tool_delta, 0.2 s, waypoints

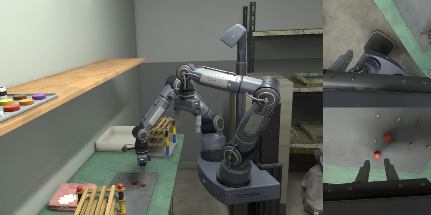R -126 716 1477, 0 100 0, -8 0 100, 33. L 89 383 1211, 0 100 0, -62 0 79, 110. Base. Camera 793, -1 24 97, 100 4 0

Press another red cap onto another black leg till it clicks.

R501500513500500500500 L500500500
